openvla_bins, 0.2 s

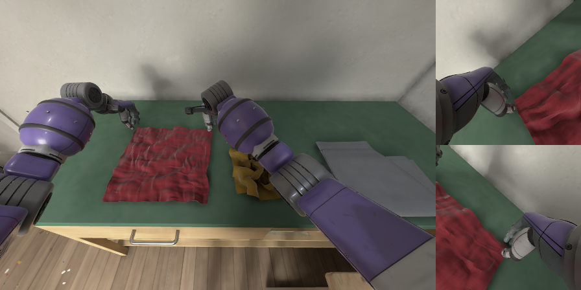R -37 -76 652, 0 66 75, -19 -74 65, 15, tips 15 32 124, 21 62 125, 4 63 125, -13 63 122. L -340 -84 660, 0 66 75, -13 75 -65, 16, tips 15 -31 124, 21 -62 125, 4 -63 125, -13 -63 122. Base. Head 0 49. Camera 605, 0 -66 -75

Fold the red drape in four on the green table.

124 131 125 128 135 136 55 128 125 128 128 130 128 128 131 128 128 130 128 135 132 123 128 123 123 56 128 129 128 128 127 128 128 127 128 128 127 128 128 128 128 128 128
